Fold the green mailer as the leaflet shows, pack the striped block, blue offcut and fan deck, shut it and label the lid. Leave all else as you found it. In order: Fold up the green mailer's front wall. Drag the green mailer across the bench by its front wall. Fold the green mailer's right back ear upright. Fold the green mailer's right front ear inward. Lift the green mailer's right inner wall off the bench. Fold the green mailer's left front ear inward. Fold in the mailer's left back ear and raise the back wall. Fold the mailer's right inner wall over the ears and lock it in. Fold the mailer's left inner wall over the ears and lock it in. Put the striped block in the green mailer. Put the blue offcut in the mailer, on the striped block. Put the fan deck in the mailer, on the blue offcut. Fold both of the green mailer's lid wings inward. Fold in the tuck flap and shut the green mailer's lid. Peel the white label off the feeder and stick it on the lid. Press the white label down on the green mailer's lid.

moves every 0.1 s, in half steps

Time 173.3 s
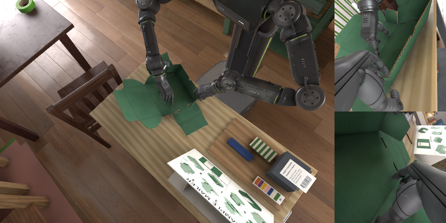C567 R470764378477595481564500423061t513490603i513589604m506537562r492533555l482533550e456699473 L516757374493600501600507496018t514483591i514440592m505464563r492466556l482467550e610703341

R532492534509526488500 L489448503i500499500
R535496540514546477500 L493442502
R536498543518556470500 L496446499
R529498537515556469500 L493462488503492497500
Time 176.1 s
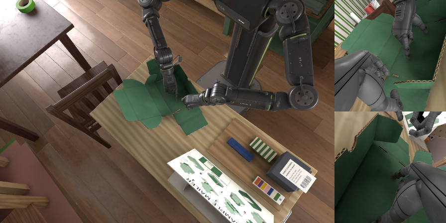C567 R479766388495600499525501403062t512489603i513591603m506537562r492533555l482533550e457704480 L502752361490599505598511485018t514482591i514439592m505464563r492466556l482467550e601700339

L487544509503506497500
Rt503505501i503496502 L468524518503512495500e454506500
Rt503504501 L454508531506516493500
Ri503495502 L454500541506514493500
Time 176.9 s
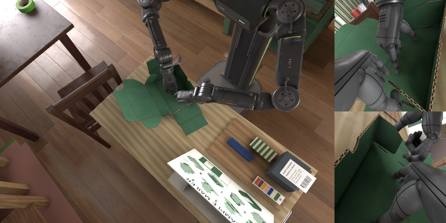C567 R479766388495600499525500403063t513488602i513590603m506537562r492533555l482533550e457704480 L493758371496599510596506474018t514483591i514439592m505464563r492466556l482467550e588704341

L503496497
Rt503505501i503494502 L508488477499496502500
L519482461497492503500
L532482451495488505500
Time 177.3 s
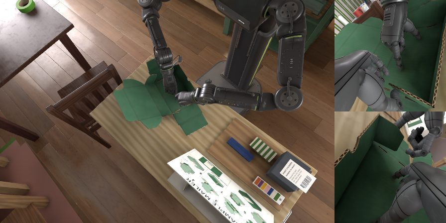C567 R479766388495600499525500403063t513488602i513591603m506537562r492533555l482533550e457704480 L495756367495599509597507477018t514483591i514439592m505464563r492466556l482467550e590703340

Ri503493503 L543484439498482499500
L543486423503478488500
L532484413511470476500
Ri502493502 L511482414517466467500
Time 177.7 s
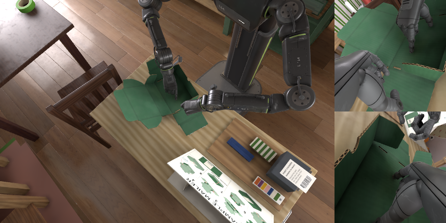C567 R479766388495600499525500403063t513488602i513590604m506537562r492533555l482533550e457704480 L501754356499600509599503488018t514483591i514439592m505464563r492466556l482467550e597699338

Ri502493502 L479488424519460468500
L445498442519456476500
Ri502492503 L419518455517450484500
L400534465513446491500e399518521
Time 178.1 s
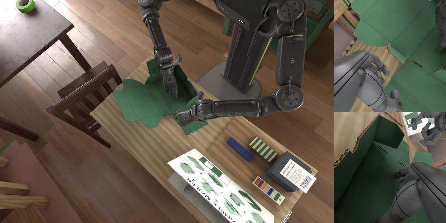C567 R479766388495600499525500403063t513488602i513590603m506537562r492533555l482533550e457704480 L493754344510597524598486516018t514483591i514439592m505464563r492466556l482467550e588698338

L410538474509452496500e411518522
Ri502492502 L442526486
Ri502492502 L474512495500486500500
hold
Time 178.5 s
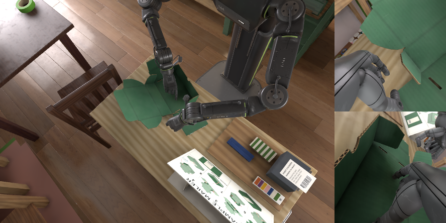C567 R479766388495600499525500403063t513488602i513590603m506537562r492533555l482533550e457704480 L484758342507596529593483532018t514483591i514439592m505464563r492466556l482467550e576701341

Ri502491503
Ri502489503
Ri502488503
Ri502487503 L500502500
Ri502486504
hold
Ri502486504
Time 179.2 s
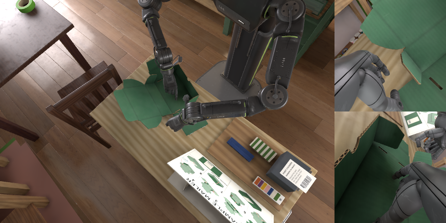C567 R479766388495600498525500403063t513488602i513590604m506537562r492533555l482533550e457704481 L483758342507596528593484533018t514483591i514439592m505464563r492466556l482467550e576701341

hold
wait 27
L498498508497498503500t501494500i501505500
R501524504 L495494517495496505500t501494498i501506498m500500499r500500499l500500499
L494492529493492511500t500498500i500502500m500499500r500501500l501500500
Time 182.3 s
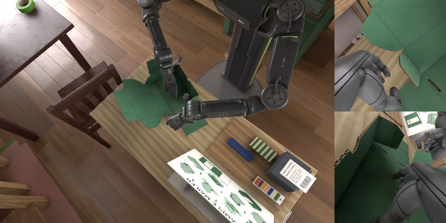C567 R479766388495600498525500403063t513487602i513589604m506537562r492533555l482533550e457704481 L483758343505596526593486534011t514478590i515444591m505464562r492466555l482467550e577701341

R501526504t503506501 L492490539492488514500t500500499i500503499r500500499
L494488554489484526500t500492497i501509496m500500498r500500498l500500499
L494488569486480536500t500499500i500501500m500501500r500499500l499500500
L489496580487482540500t501495499i501505499m500500499r500500499l500500499
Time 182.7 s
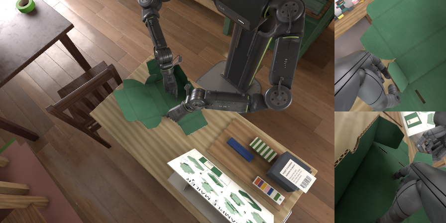C567 R479766388495600498525500403063t512487602i513589604m506537562r492533555l482533550e457704480 L481756352488597519590503544006t514474589i515448590m505464562r492466554l482467549e581704342

L480508582490484539500t500503502i499495503m500500501r500500501l500500501
L469522577493490533500t500503502
Rt504506501 L462534566493492525500
L458544549t500501500i500498500
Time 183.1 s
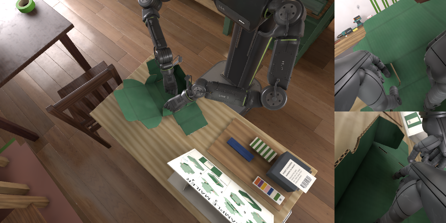C567 R479766388495600498525499403063t512487601i513589604m506537562r492533555l482533550e457704480 L476759365469594513585521549010t514477591i514444592m505464562r492466555l482467550e582715348

L460548533
Rt504507502 L471540517i500499500
L481524507
Rt504508502
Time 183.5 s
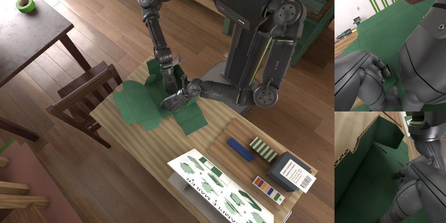C567 R479766388495600498526499403063t513487601i513589604m506537562r492533555l482533550e457704480 L471765368467594512584523549011t514477590i514443591m505464562r492466555l482467550e577720353

L499500498
L511474489e511480480
L520446472e520460464
Rt504509502 L518426447502502492500i500501500e515438450
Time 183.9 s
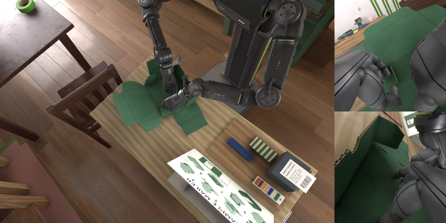C567 R479766388495600498526499403063t513487602i513589604m506537562r492533555l482533550e457704480 L473760365467594512584523549011t514477590i514443592m505464562r492466555l482467550e578718351

L514422433506506485500
L522428433509508482500
R501524504 L546438446513512481500
R501522504 L579448467515514483500
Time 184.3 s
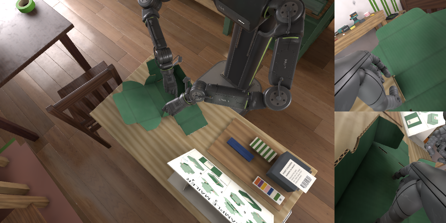C567 R479766388495600498526499403063t513487602i513589604m506537562r492533555l482533550e457704480 L478748355478596519588511546010t514477590i514444591m505464562r492466555l482467550e581706343

R501520504 L601458486516514486500
L582474497513510491500
Rt504510502 L547488502
hold
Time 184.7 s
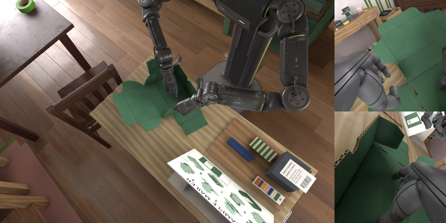C567 R479766388495600498525500403062t513488602i513589604m506537562r492533555l482533550e457704481 L491744354483595526591505542010t514477590i514444591m505464562r492466555l482467550e593699338

L501500502
Rt503509502
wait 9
Rt503508502
hold
hold
Ri501487503
hold
hold
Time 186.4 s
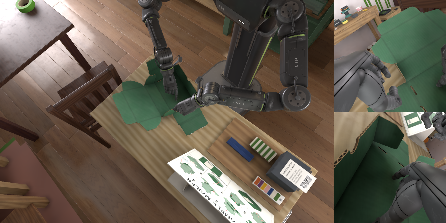C567 R479766388495600499526500403062t513488602i513589604m506537562r492533555l482533550e457704480 L491744355484595526591504541010t514477590i514444591m505464562r492466555l482467550e593699338

hold
hold
Rt503508502
hold
Rt503507501
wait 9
Ri502486503
hold
hold
hold
hold
hold
hold
Rt503507502
hold
Lt500501501i500499501
Lt500507506i499490504m499498506r500500502
Lt500524512i499472506m498485524r499498515l501501508
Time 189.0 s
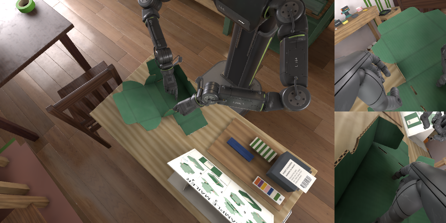C567 R479766388495600498525499403062t513488602i513588604m506537562r492533555l482533550e457704481 L491744354484595526591504541018t514481594i514438595m505463566r492466557l482467551e593699338

Lt499541507i502460502m498454534r497474538l499490529
Lt498543495i504462495m499436522r497438535l495458536
Lt498531488i504473491m500441503r498432517l492433514
Lt497516488r500449495l493439491
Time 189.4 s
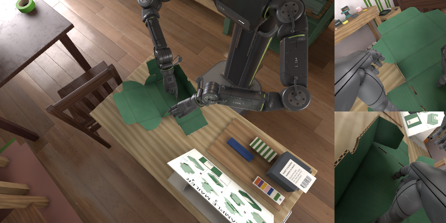C567 R479766388495600498526499403062t513488602i513589604m506537562r492533555l482533550e457704480 L491744355484595526591504541081t513528593i517393591m503396594r489404595l476416585e593699338

Rt503507501 Lt500506494i501494497l497469485
Lt501502497r501490494l500490491
Rt503506501 Ll500496495
hold
hold
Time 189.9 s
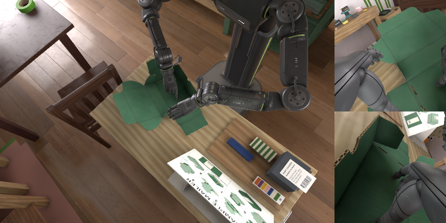C567 R479766388495600498526500403062t513488602i513589603m506537562r492533555l482533550e457704480 L491744355484595526591504541081t513531589i518390590m504390591r490389587l474397572e593699338

L481500503518498494500
L461500508534496490500
L451502512544494489500
L455506515542492491500
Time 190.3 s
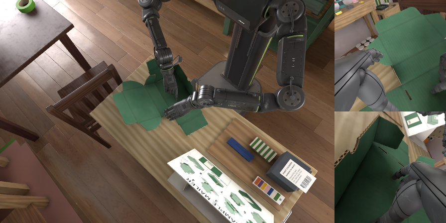C567 R479766388495600498525500403062t513488602i513589603m506537562r492533555l482533550e457704480 L486744356487591540590494543081t513531589i518390590m504390591r490389587l474396571e588699339

L465510515537492491500
L473514517531492494500
L481520516522494496500
L487524517513496497500
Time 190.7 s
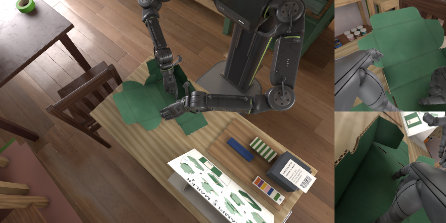C567 R479766388495600498526500403062t513488602i513589603m506537562r492533555l482533550e457704480 L481745359489582557588481544081t513531589i518390590m504390591r490389587l474396571e582702341

L501528519507496498500e497508505
L514530524
L523524523
L528514520
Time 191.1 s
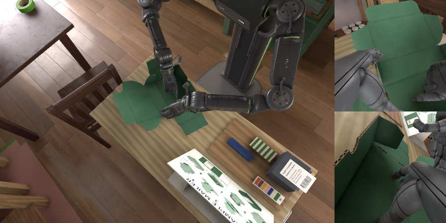C567 R479766388495600498526500403062t513488602i513589603m506537562r492533555l482533550e457704480 L482750363489580559587479545081t513531589i518390590m504390591r490389587l474396571e582704341

L532498519501500498500
L542490522503502497500
L547490525r500501501
L549496526m498501501
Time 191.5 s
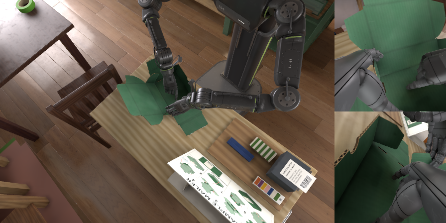C567 R479766388495600498526500403062t513488602i513589603m506537562r492533555l482533550e457704480 L489749366490580559587478545081t513531589i518390590m505388590r489388586l474396571e588703340

L547506527501500498500r501502502
L545514526m497502501
L539522523
L534526519500500500500r502504503
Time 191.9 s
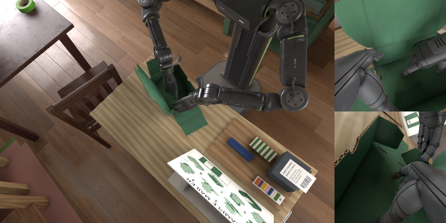C567 R479766388495600498526500403062t513488602i513589603m506537562r492533555l482533550e457704480 L496750370490580559587478545081t513531589i518390590m505389590r488387586l474396571e595703340

L525532515498500508500m496502501
L520534511491500516500m495502501r502505503
L512532507489500524500
L509528506489500524500m494501501r502505503
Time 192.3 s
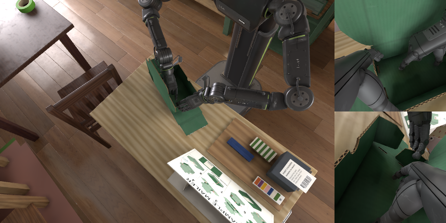C567 R479766388495600498526500403062t513488602i513589603m506537562r492533555l482533550e457704480 L500755372482582555588489546081t513531589i518390590m507389590r488388587l474395571e601706342

L505526503490500522500m493501502r503505503
L503522503491500518500m493502502
L501518502495500511500m492503502
Lm492504502r504505504
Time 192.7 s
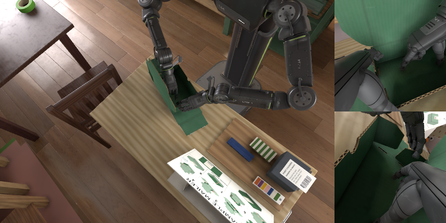C567 R479766388495600498526500403062t513488602i513589603m506537562r492533555l482533550e457704480 L500757372471582549589504545081t513531589i518390590m506387590r488388587l474395571e605709344

Lm491505502r504505504
Lt499500500m491505503
Lm491505503r505506504
Lm490506503
Lr506506504
Lt504495506
Lt504494507
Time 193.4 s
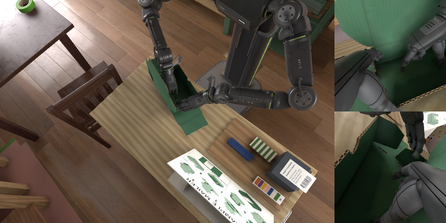C567 R479766388495600498526500403062t513488602i513589603m506537562r492533555l482533550e457704480 L500757372471582549589505545081t514531590i518390590m506388590r488388587l474395571e605709344

Lt504496505
Lt503501500m490505502
Lt505498502
Lt498497502m492503502
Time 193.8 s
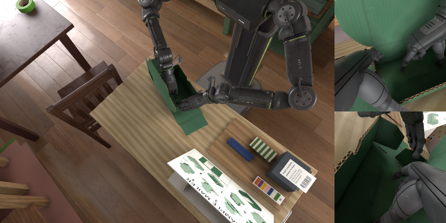C567 R479766388495600498526500403062t513488602i513589603m506537562r492533555l482533550e457704480 L500758372470582549589505545081t520527595i518390590m506388590r488388587l474395571e606709344

Lt494497502
Lt493498501
Lt494498501
Lt497497502m492504502
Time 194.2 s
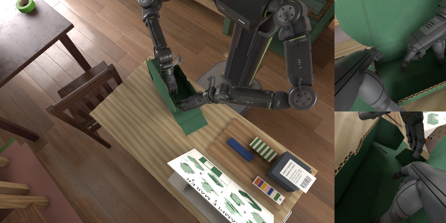C567 R479766388495600498526500403062t513488602i513589603m506537562r492533555l482533550e457704480 L500758372470582549589505546081t514524597i518390590m506388590r488388587l474395571e606710344

Lt500497502
Lt504497502
Lt500497502r505506504
Lt498496502
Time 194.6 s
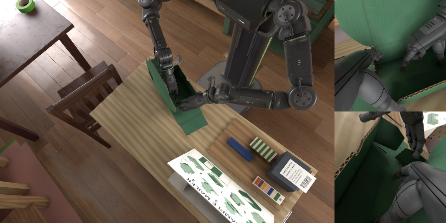C567 R479766388495600498526500403062t513488602i513589603m506537562r492533555l482533550e457704480 L500758372470582549589505545081t515520599i518390590m506388590r488388587l474395571e606710344

Lt494496501m494503502
Lt493497501
Lt493495501
Lt499496501
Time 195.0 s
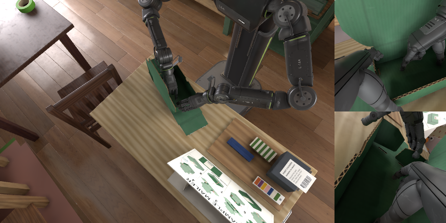C567 R479766388495600498526500403062t513488602i513589603m506537562r492533555l482533550e457704480 L500758372470582549589505546081t507516601i518390590m506387590r488388587l474395571e606710344

Lt502496501
hold
Lt500497501m493504502
hold
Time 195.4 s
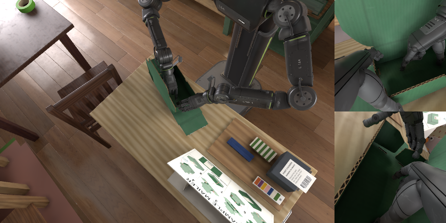C567 R479766388495600498526500403062t513488602i513589603m506537562r492533555l482533550e457704480 L500758372470582549589505546081t509512602i518390590m506387590r488388587l474395571e606709344

hold
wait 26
Lt515500501
Lt513498502
Lt513497501
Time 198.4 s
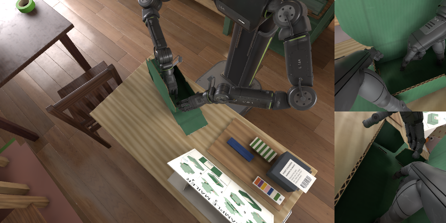C567 R479766388495600498526500403062t513488602i513589603m506537562r492533555l482533550e457704480 L500758372470582549589505546081t519511603i518390590m506388590r488388587l474395571e606709344

Lt501497501
Lt495498501
Lt493499501
Lt495499500
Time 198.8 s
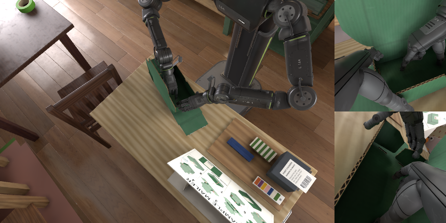C567 R479766388495600498526500403062t513488602i513589603m506537562r492533555l482533550e457704480 L500758372470582549589505546081t517508604i518390590m506388590r488388587l474395571e606710344

Lt497500500
Lt499500500
Lt501490501
Lt500481502
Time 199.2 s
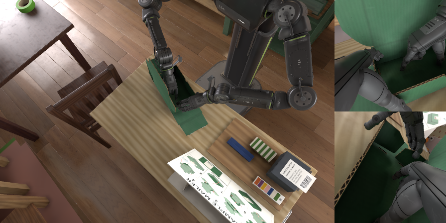C567 R479766388495600498526500403062t513488602i513589603m506537562r492533555l482533550e457704480 L500758372470582549589505546081t515506605i518390590m506388590r488388587l474395571e606710344

Lt497482501
Lt499493501
Lt497501500m492503502r506506504
hold
